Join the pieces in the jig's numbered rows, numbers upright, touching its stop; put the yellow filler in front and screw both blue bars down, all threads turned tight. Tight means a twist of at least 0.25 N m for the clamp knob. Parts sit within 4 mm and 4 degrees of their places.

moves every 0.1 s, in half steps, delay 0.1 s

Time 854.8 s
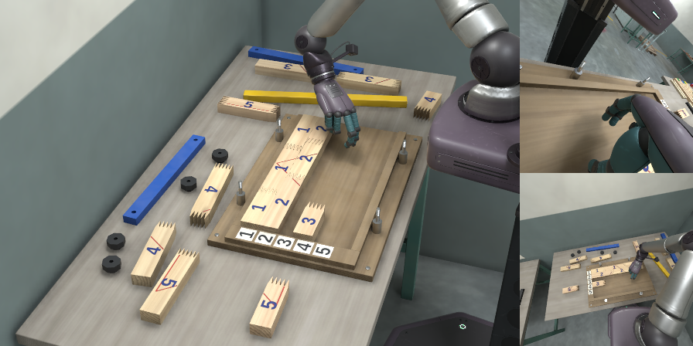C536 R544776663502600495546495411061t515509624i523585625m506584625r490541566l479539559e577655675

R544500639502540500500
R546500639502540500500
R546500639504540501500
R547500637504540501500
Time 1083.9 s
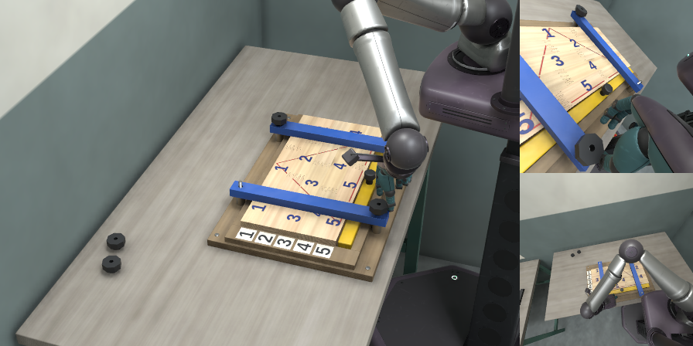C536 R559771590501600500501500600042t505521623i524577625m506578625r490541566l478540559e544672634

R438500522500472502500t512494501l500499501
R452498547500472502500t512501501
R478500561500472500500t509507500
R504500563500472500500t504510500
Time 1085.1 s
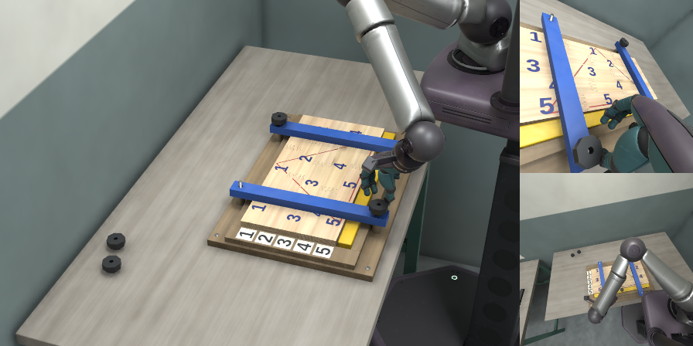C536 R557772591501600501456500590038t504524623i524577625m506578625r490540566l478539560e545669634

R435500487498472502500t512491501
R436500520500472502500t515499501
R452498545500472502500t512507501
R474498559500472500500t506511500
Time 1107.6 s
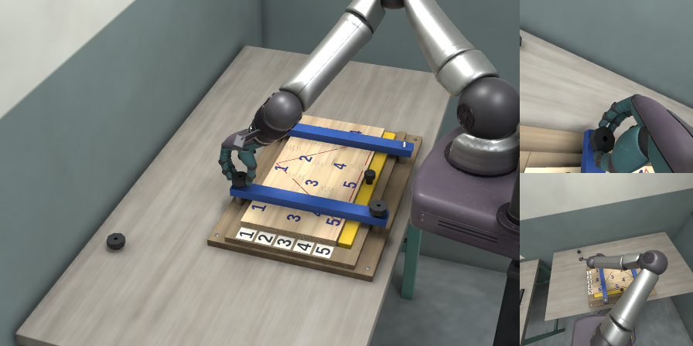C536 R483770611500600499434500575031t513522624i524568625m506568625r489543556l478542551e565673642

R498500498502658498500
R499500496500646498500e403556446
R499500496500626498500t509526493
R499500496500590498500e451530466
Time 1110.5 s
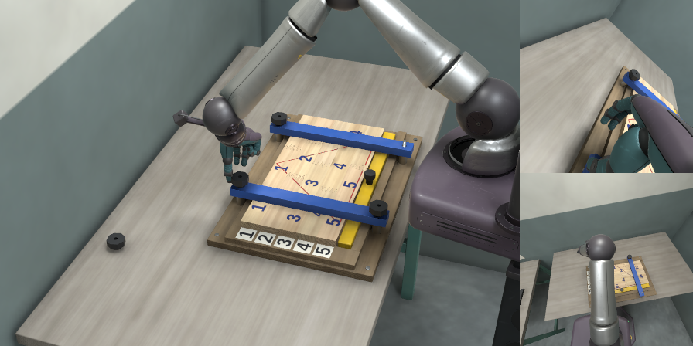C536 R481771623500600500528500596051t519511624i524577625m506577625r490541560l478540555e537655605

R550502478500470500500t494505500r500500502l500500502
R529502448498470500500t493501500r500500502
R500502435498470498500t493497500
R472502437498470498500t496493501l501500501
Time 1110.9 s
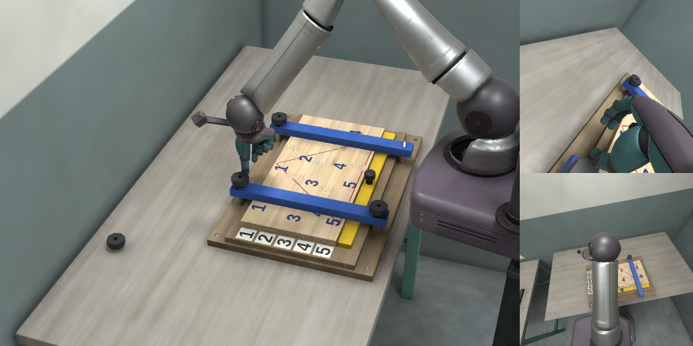C536 R488771623499600501513499599038t516524623i524577625m507577625r490541564l478540558e541650606

R449502451500470500500t500489501r500499501
R437500478500470500500t506488502l501499501
R436500508500472502500t511492502
R449498538500472500500t515500502
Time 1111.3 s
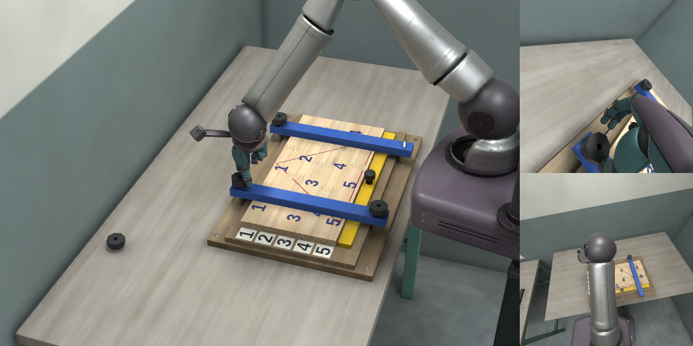C536 R483771615500600501496499600050t503512623i524577625m507577625r490540566l479539559e539651603

R470498558500474500500t512506501
R498498562500472500500t507510500
R522498554500472500500t502511499
R544500529498472500500t498508499
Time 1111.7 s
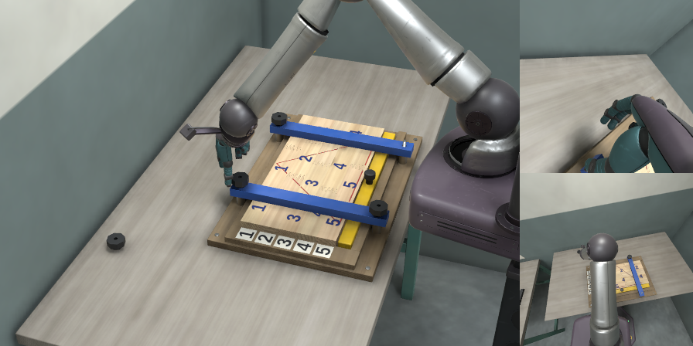C536 R476771621500600501481499598051t521511625i524577625m507577625r490540566l479539560e540652606

R555500501498472500500t496505499
R548502467498470500500t494502500
R532502442500470500500t493497500
R503502430500470500500t493492501
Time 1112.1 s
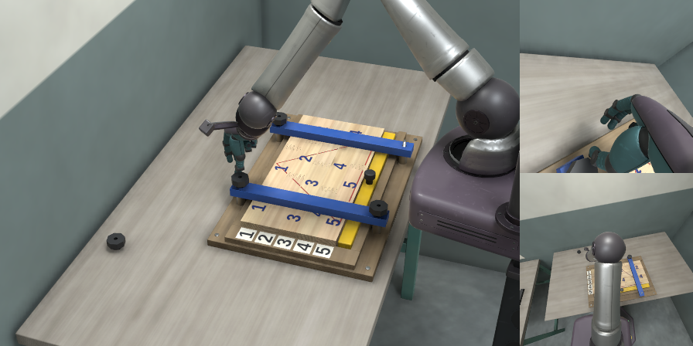C536 R482771625500600501467499594037t520525623i524577625m507577625r490540566l479539560e545647608

R477502431498470500500t497487502
R451502450498470500500t502486502
R437502474498470500500t510488502
R434500506500472502500t515497502
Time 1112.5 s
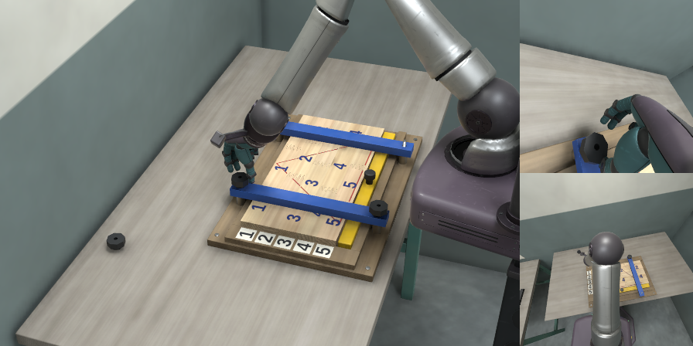C536 R482771616500600500452500587048t502514623i524577625m507577625r490540566l479539560e545646605

R446498534500472502500t515506501
R469498554500474500500t509512500
R497498558500472500500t504513500
R525498547500472500500t499512500
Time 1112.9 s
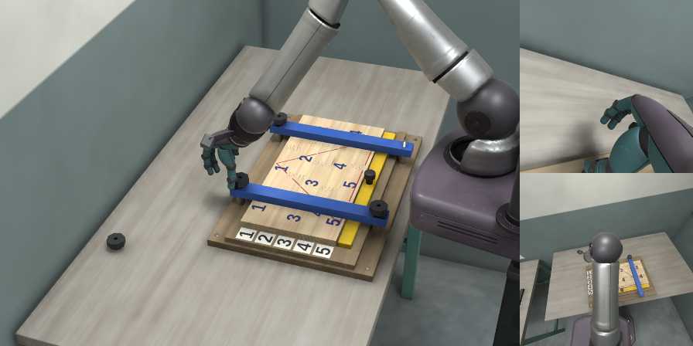C536 R472772617500600500438500579054t521508624i524577625m507577625r490540566l479539560e543649607

R546498526500472500500
R558500493500472500500t495503500
R555500462500470500500t493499500
R534502439498470500500t492494500
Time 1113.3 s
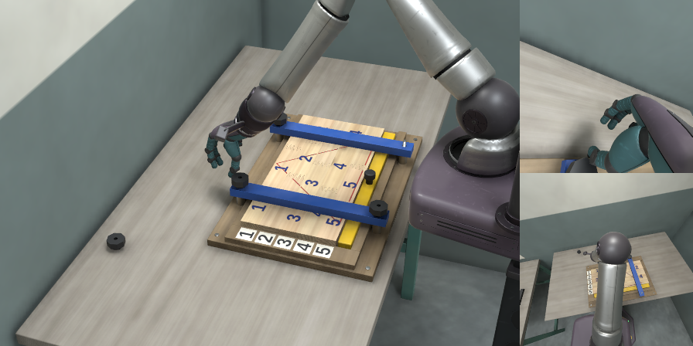C536 R476771623500600501428499569037t522525624i524577625m507577625r490540566l479539560e548647611

R510502429498470500500t496488501
R478502434498470500500t501485502
R454502444498470500500t508487502
R438500470500470502500t513494502
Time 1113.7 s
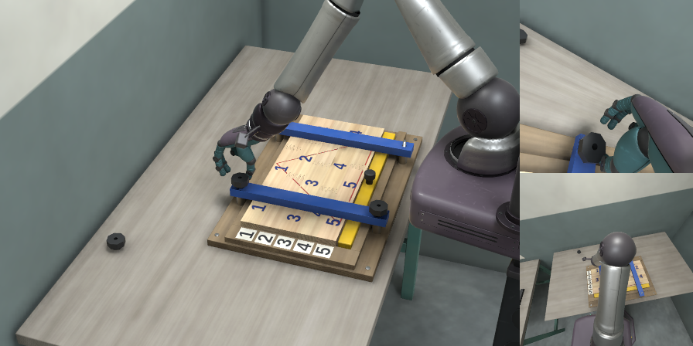C536 R480772615500600501417500556045t502517623i524577625m507577625r490540566l479539560e551645611

R435500500500472502500t517505501
R446498532500472502500t512513501e489518508
R470498550500472500500t505516500e503514521
R502496553500472500500t499513500
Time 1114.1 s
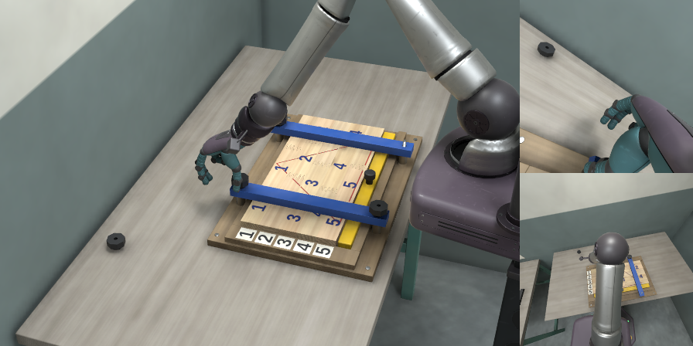C536 R471772612500600500409500542056t521506624i524577625m507577625r490540566l479539560e547647609

R531498544500472500500t497509500
R556498519500472500500t495504500
R564500492500472500500t493499500
R557500463500470500500t492493500
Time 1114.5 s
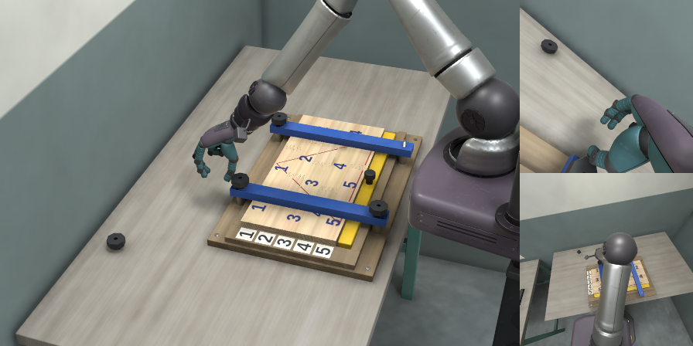C536 R472772619500600501404500528036t522526624i524577625m507577625r490540566l479539560e551648616

R540502440498470502500t495487501
R511502431498470502500t500486502
R483502432498470500500t507488502
R456500446498470500500t512495501
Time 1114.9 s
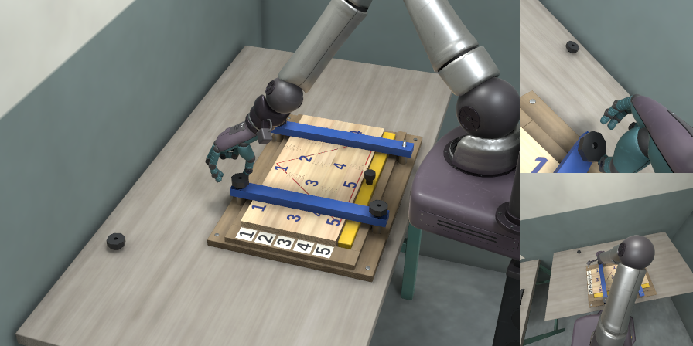C536 R479772614500600501401500513046t504517623i524577625m507577625r490540566l479539560e558649623

R438500470500472500500t515504501
R437498500500472500500t512513501
R447498526500472502500t504517500
R476496547500472502500t498519500
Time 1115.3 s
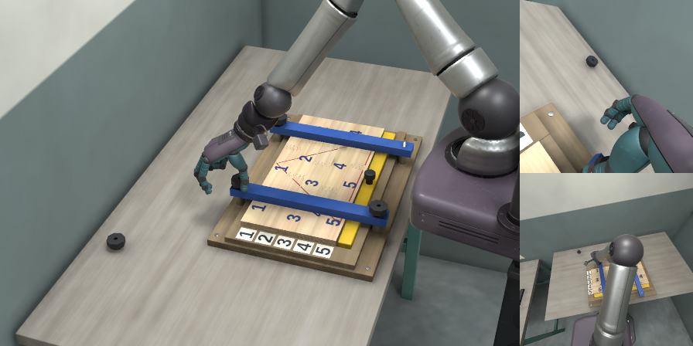C536 R472772606500600500400500497061t523501624i524577625m507577625r490540566l479539560e552650618

R509498554500470502500t496512499
R545498548500470500500t494506499
R568498529500472500500t492500500
R582496495500472500500t493496501
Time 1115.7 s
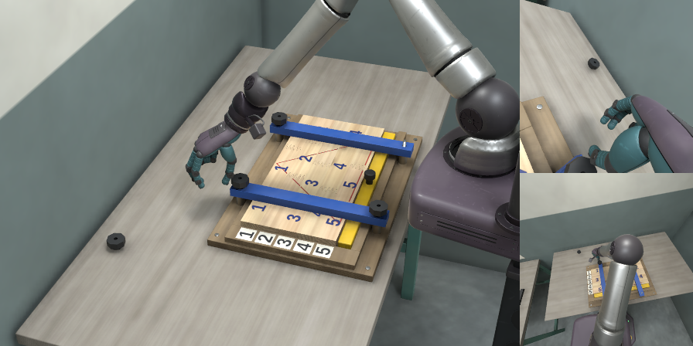C536 R470772614500600501402500481037t521525623i524577625m507577625r490540566l479539560e553652621

R580494470500474500500t497490502
R554492466t500490501
R530494475498490500500t504491501
Rt504495501
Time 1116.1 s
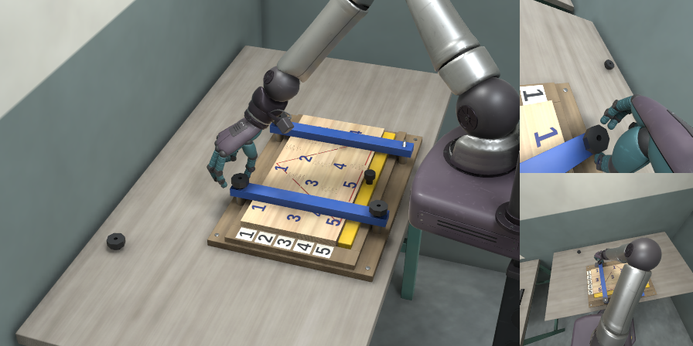C536 R482771612500600501406500467044t512518624i524577625m507577625r490540566l479539560e562650627

Rt502499500
hold
Rt501503500i500498500m500497500
Rt500505500i500495500m500495500
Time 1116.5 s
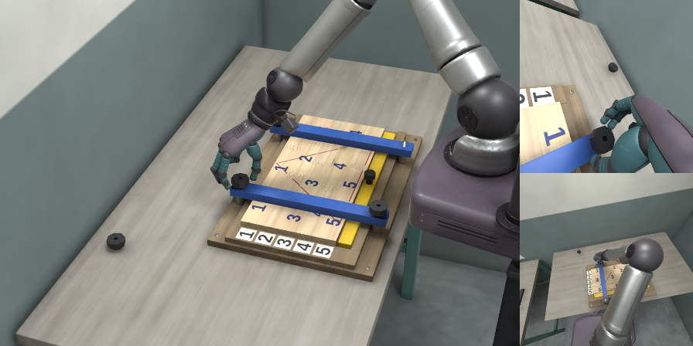C536 R483771611500600500406500466046t515516624i524577625m507577625r490540566l479539560e563650627

R500498500500502502500t500505500m500495500
Rt500504500i500495500m500495500
R502498500500504500500t500504500i500495500m500495500
R502498500t500499500i500495500m500495500
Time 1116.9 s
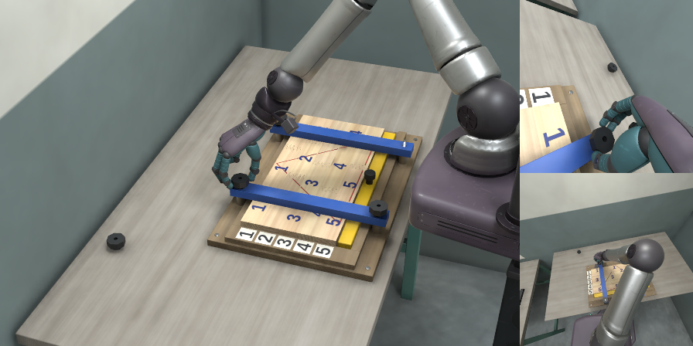C536 R483771611500600500406500467036t515520624i524571625m507571626r490540566l479539560e563651627

R502498500500504500500i500498500m500499500
Rt501512498i499495499m499494498l500500499
R504498501500504500500t502528493i498488497m499487495r500500497l500500498
R502498500500510500500t504540485i498481494m499481491l501500497
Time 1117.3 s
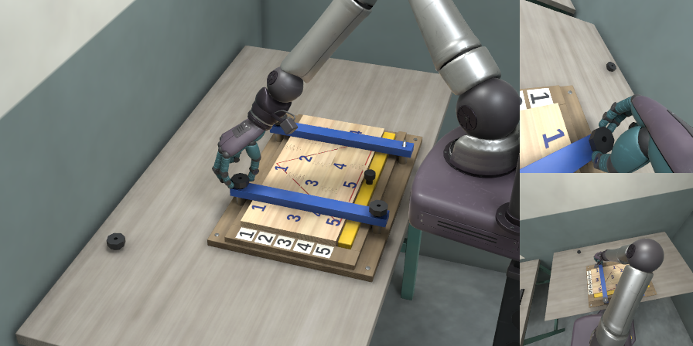C536 R483771611500600500405500469032t515522624i524569625m506569626r490540566l479539559e563650627

R502498500500518500500i498480493m499480491r500500497
R500498498500534500500t504539484i497478493m499479491r500500497l501501497
R500498498500548500500t505539484
R500498498502554500500r500500497l500500498e499496496
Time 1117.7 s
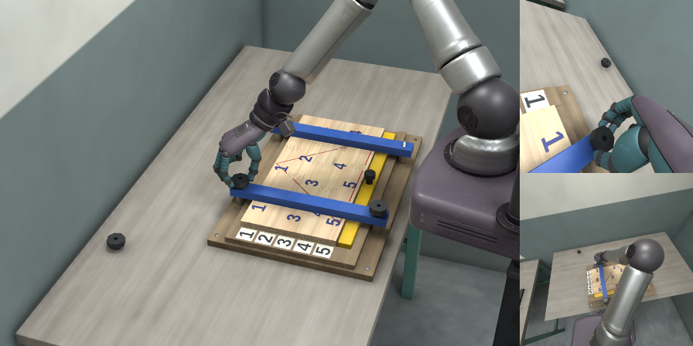C536 R483771611500600500402500480029t512524624i524568625m505567625r490540561l479539555e563650627

R500498500502550500500i497480493r500501497l500500498
R500498500502534500500t510540483m500481492l500500498
R502498500500520500500
Rr500501498l500501498
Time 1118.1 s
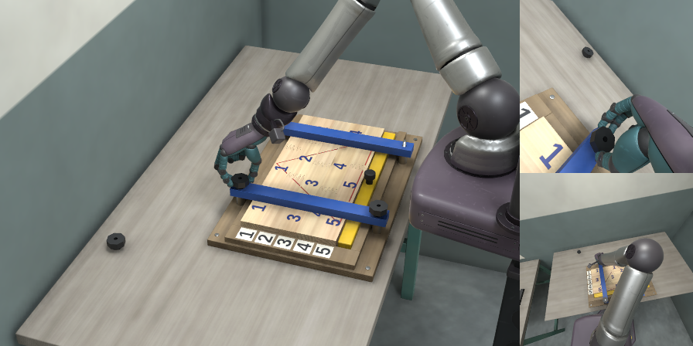C536 R483771611500600500400500505028t510523624i525567625m505567625r490541558l479540553e563649626

hold
hold
R500498500500516500500t512540484i496480493r500501499l500501499
R500498500500530500500
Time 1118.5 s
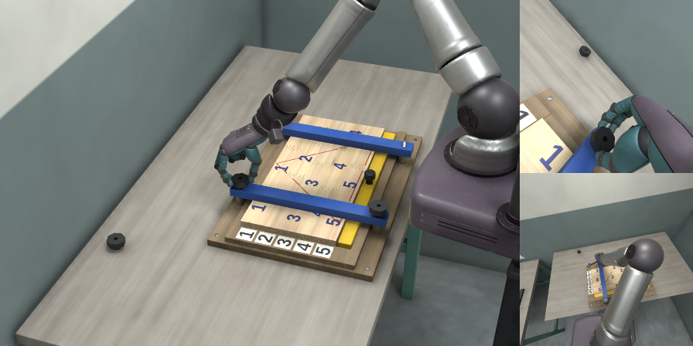C536 R483771611500600500400500507028t510524624i525567625m505567625r490541557l478541551e563650626

R500498500502540500500
R500498500502540500500t512540483r499501500
R500498500502528500500
R500498500500518502500
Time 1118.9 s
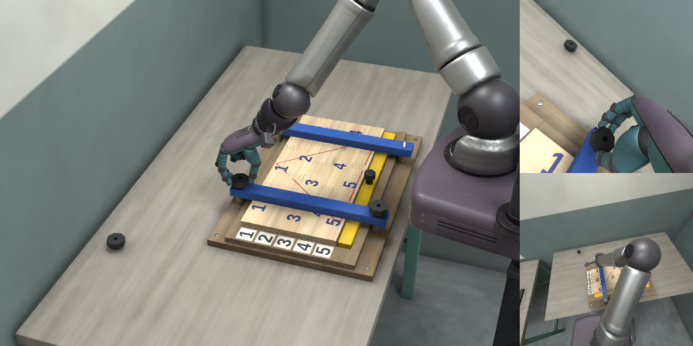C536 R483771611500600500403500526029t511523624i525567625m505567625r490543556l478541551e561650626

Rt513541483
hold
hold
R500498500500500500500
Rt514541482i496479492
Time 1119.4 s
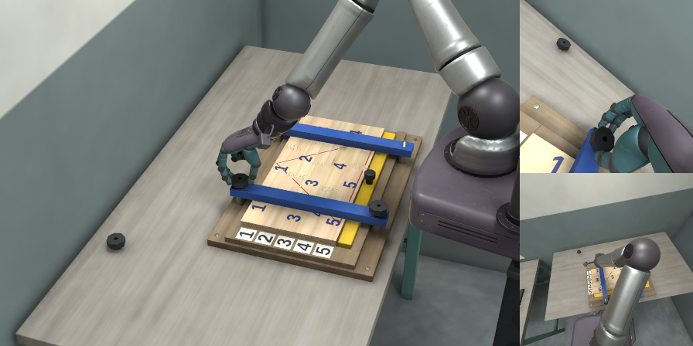C536 R483771611500600500405500531028t511523624i525567625m505567625r489543556l478541551e561650626

hold
hold
R500498498500516500500
R500498498500532500500
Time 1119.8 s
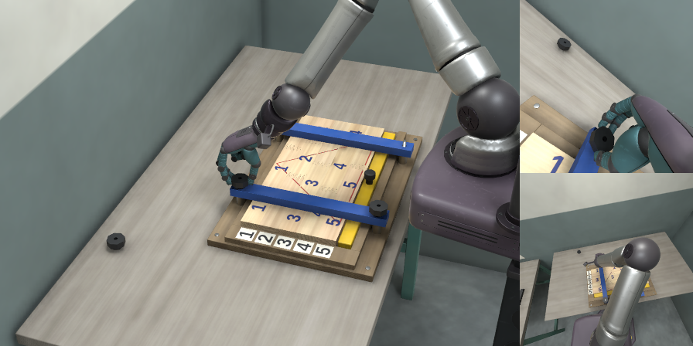C536 R483771611500600500405500531029t512523624i524567625m505567625r489543556l478541551e561650625

R498498498500542500500
R498498498500542500500
R500498498502530500500
Rt515541482m500482493
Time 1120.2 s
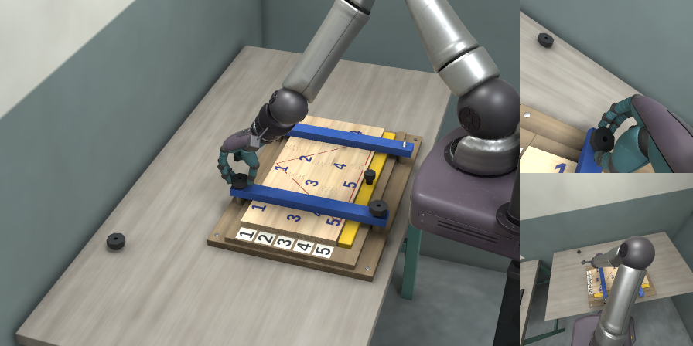C536 R483771611500600500413500549029t511523624i524567625m505567625r489543556l478541551e558650623

hold
hold
hold
R498498498500510502500
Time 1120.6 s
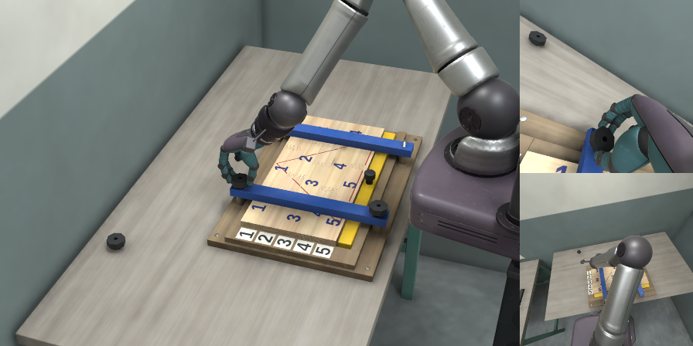C536 R483771611500600501415500552029t512523624i524567625m505567625r489543556l478541551e557650622

R498498498500518502500
R498498498500524502500e487506496
R498498498500526500500t516541482i496478492
hold
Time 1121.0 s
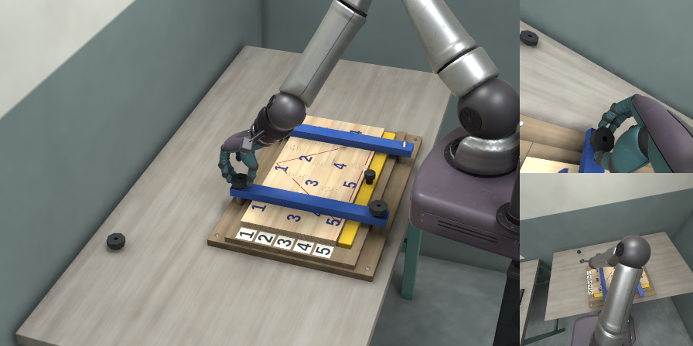C536 R483771611500600501420499560029t512523624i524567625m505567625r489543556l478541551e555650622

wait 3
R498496498t514532489i497483494m500486495
Rt505512498i499494499m500495499
Rt500499500i500501500m500501500
R498496498t500497500i500503500m500503500
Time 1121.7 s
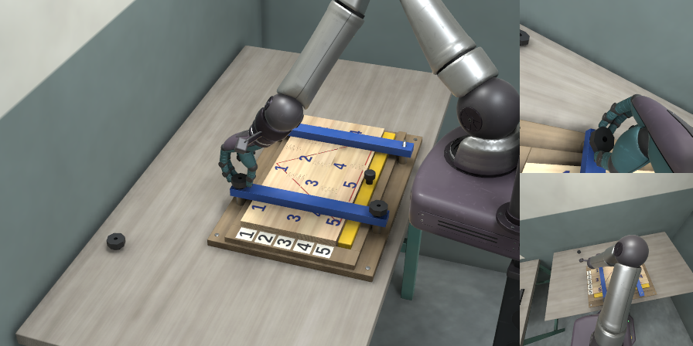C536 R483771611500600501423500563030t511522624i524567625m505567626r489543556l478541551e555650621

Rt501496500i500505500m500505500
R500494498t503490499i500512500m500513499r500498503l500499503
R502482500t504492500i500509500m501509500r501497504
R502466498t503497500r500498506l501498506
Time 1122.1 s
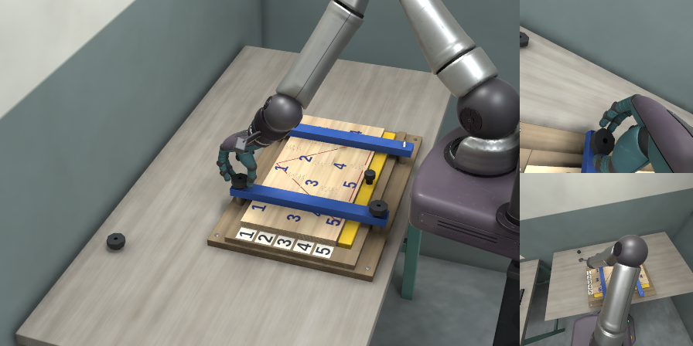C536 R482770611500600501423500564048t513514624i524576626m505577625r490541558l478541552e555650621

R491454494498502500500t502502500l501499503
R476452486500504500500
R443464475500506500500t500502500r500500502l500500502e475502478
R413480462500508500500
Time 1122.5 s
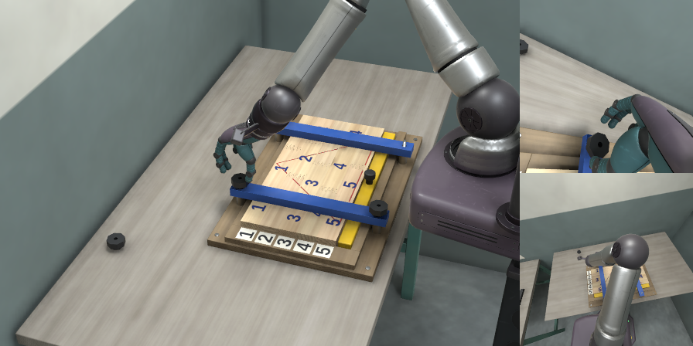C536 R481765610500600500424500565051t515513624i524579625m506579626r490540563l478539556e556646618

R389492450500510500500r500500502
R375498443500512500500r500500502l501500502
R370498438500512500500
R368498438500512502500
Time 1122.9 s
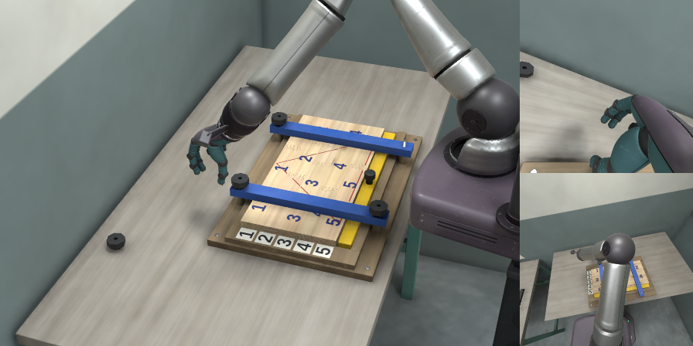C536 R462762602500600500428500569050t515514624i524579625m506579626r490540565l479539559e543654612

R366498438500512502500
R368498440500512502500
R366500440500512502500
R370506440500512502500
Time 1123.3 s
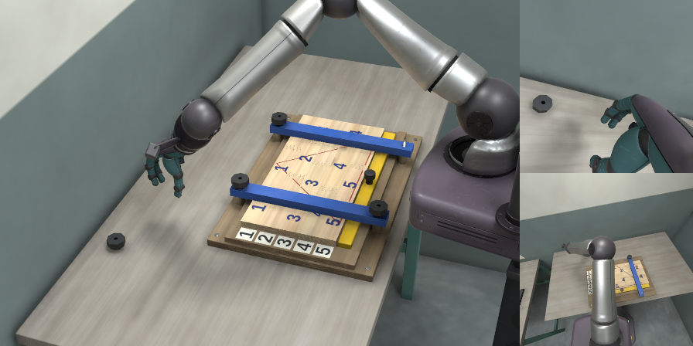C536 R443762593500600500432500573050t515514624i524579625m506579626r490540566l479539559e532663605

R379524446500512502500
R396550453502510500500
R426580468
R455600480502504502500
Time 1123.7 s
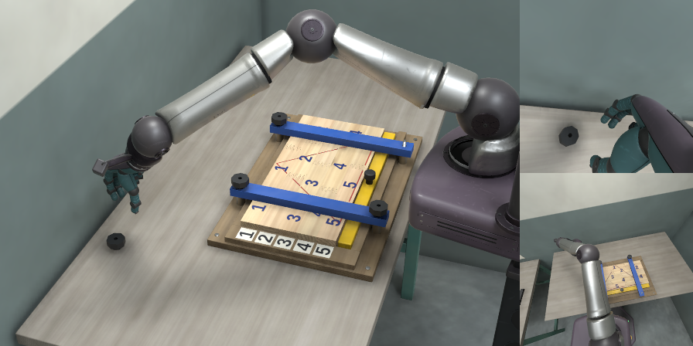C536 R422766584501600500437501578050t515514624i524579625m506579626r490540566l479539559e519679592

R479594493
R494572499
R500540502
R502518502
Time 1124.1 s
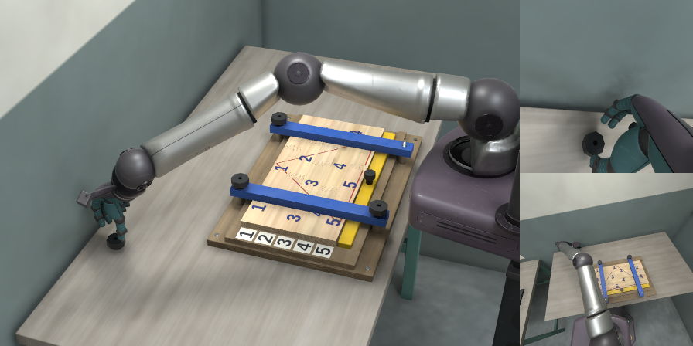C536 R416781581500600500438500579050t515514624i524579625m506579626r490540566l479539559e515695584

hold
hold
hold
hold
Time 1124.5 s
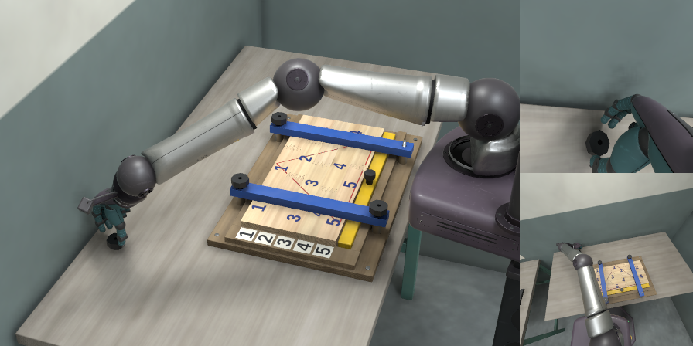C536 R416783581500600500438500579050t515514624i524579625m506579626r490540566l479539559e514697584

hold
hold
R506496501
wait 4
R502506500
R502514500
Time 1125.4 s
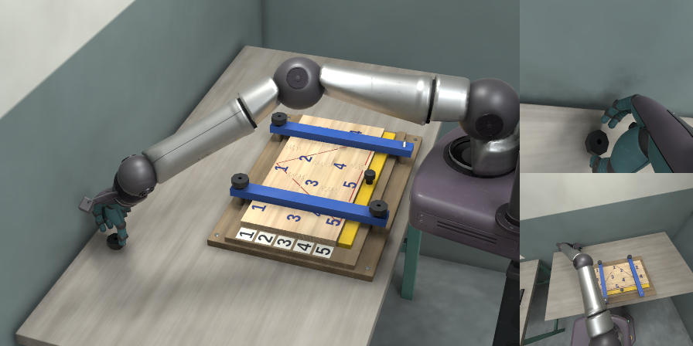C536 R416783581500600500438499579050t515514624i524579625m506579626r490540566l479539559e515696584

R504522501
R504524501
hold
R502508500
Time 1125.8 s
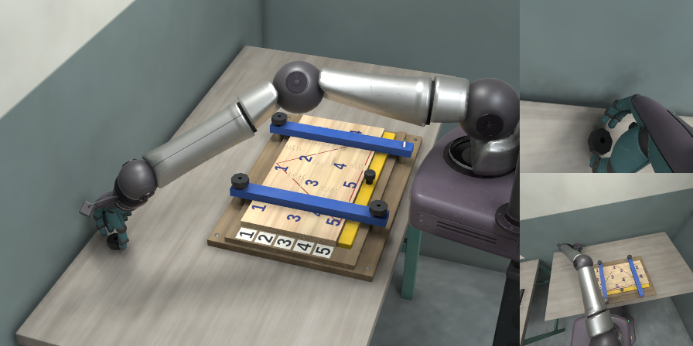C536 R416786582500600500438500579050t515514624i524579625m506579626r490540566l479539559e514698584

hold
hold
hold
R504498501t500505500i500495500m500495500
hold
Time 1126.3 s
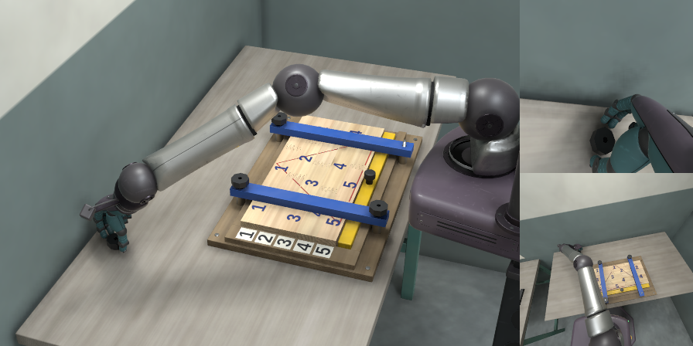C536 R416787582500600500438500579050t515514624i524579625m506579626r490540566l479539559e514699583

Rt500505500i500495500m500494500
Rt500504500i500495500m500494500
Rt500503500i500495500m500494500
Rt500503500i500495500m500494500
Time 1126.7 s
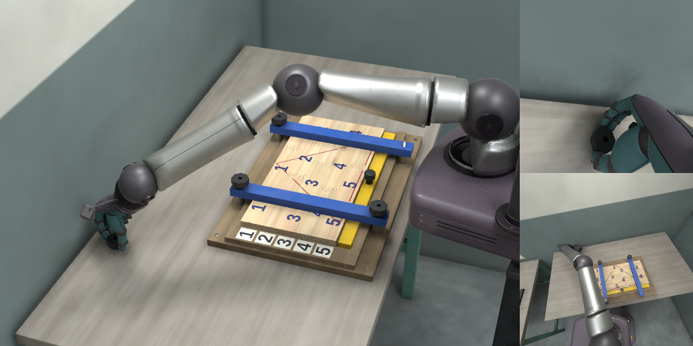C536 R416788582500600500438500579037t515520624i524573625m506572626r490540566l479539559e514699583

Rt500499500i500495500m500500499
Rt500501500i500499500m500498499
Rt501511498i499496499m500494498r500500499l500500499
Rt502521495i499492498m500490497r500500497l500500497
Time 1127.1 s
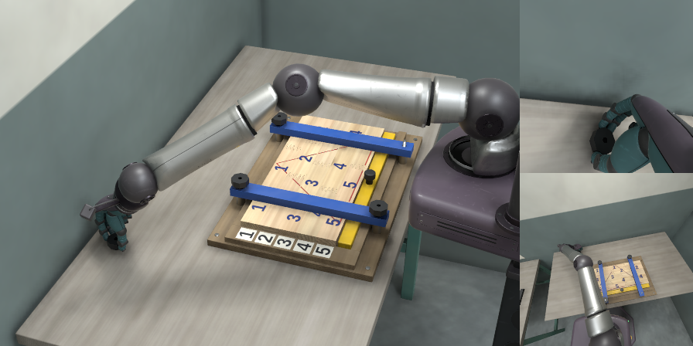C536 R416787582500600500438500579035t515519624i524568626m506570625r490540566l479539559e514699583

R504496501l501500497
R502482500t501519496i499491498m500490497r500500497
R502462500r500500497l501501498
R502428500l500500498
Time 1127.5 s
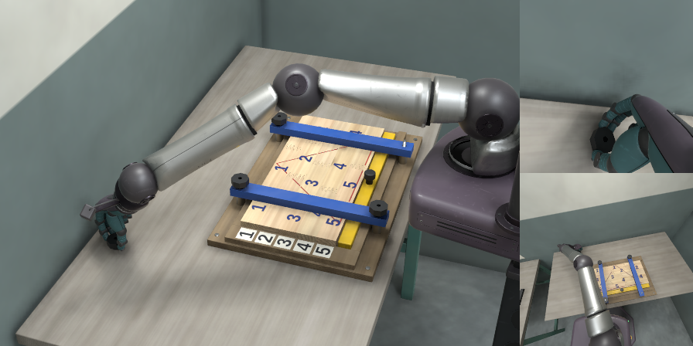C536 R416787581500600500438500579031t516522624i524568626m507569625r490540563l479539557e514699583

R506400501r500500497l500500498
R513376504l500500498
R525368510r500501497l500501498
R551384520
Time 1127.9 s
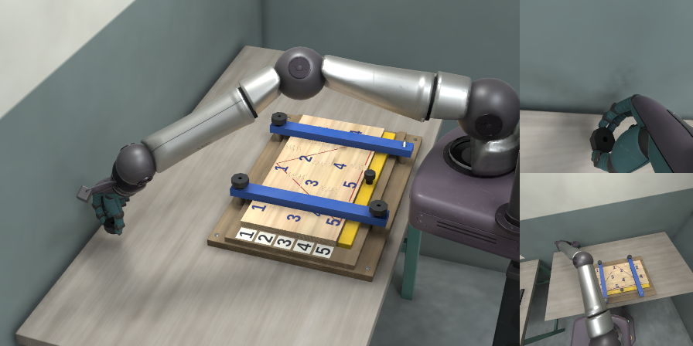C536 R416774582499600500438499579031t516522624i524568626m507568625r490540560l479540554e516690586

R580408533
R610444544r500501498l500501498
R627470553t501521495i499490497m499489496
R637488555t501523494i498489497m499488496r500501499l500501499
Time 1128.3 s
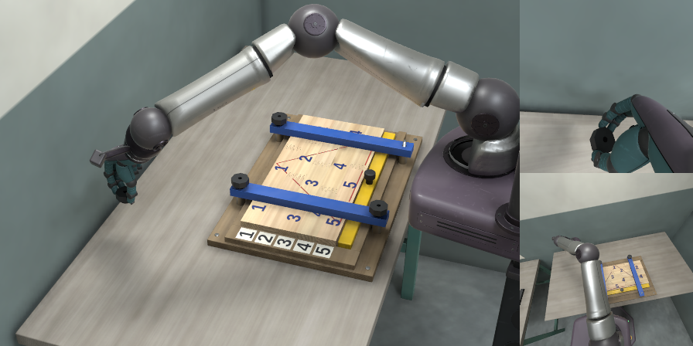C536 R426758586499600501438499579031t516522624i524568626m507568625r490541557l478541552e523672595

R639496557t501526493i498488497m499486495r500502499
R641498557498498498500
R641500557
R641500557
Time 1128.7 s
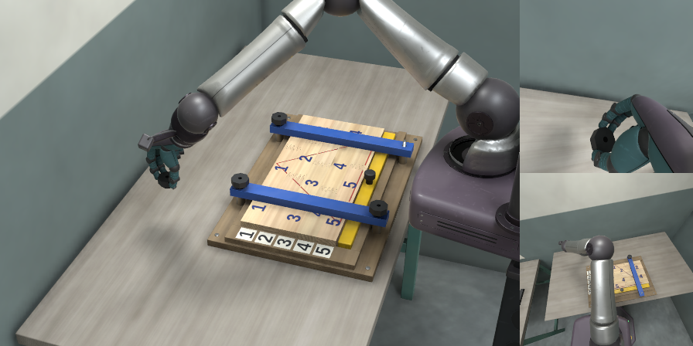C536 R448756595499600500438499578030t516522624i524567625m506568625r490543556l478542551e536657606

R639500555
R639500555t501523494i499489497m500488496
R639498555t500521494i499491497m500489496
R639498555t500518496i499492498m500490497
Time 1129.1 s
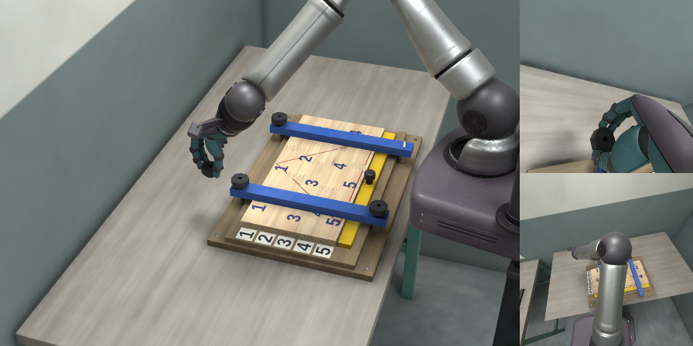C536 R470756604499600500437500578030t516522624i524567625m506568625r490543556l478542551e550646612

R639498555t500519495m500489496e591448513
R639500555500498500500t500518496m500490497e592452509
R639500557e593456503
R639500555e594458497
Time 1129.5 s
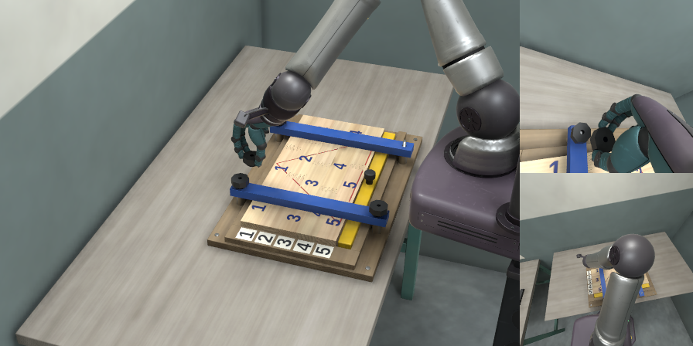C536 R492756613500600500437500578031t515522624i524567625m506568626r490543556l478542551e565637614

R639500555e595462491
R639500555e595466489
R639500555e597470487
R639500555500500498500e599474488
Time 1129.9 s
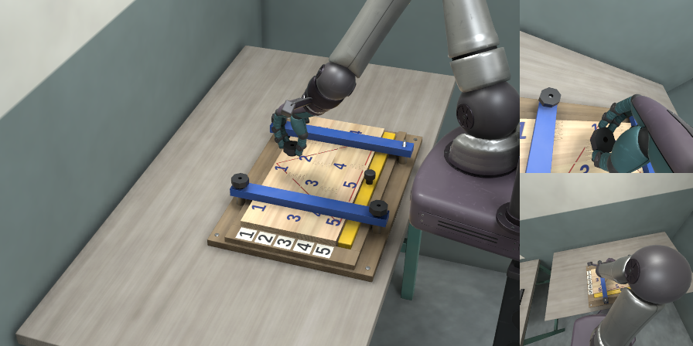C536 R514756622499600500437499577031t515522624i524567625m506568626r490543556l478542551e580630613

R639500555e603480488
R639500555e607486487
R639498553m500489496e614490486
R637498553e620496483
